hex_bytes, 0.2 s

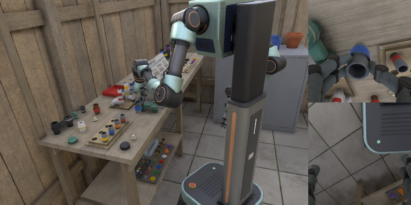R 463 831 1327, 0 100 0, -78 0 -63, 126, tips 0 -75 146, 12 74 147, -12 74 147. L -140 560 1171, -18 97 13, -60 0 -80, 24, tips 0 20 144, 12 -20 146, -12 -22 146. Base. Camera 1451, -3 43 90, 100 8 0

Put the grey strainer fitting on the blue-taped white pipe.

8008008008008008000008008008008008008008008008006647876998147FB846ED8800800800800800800800800800800800800
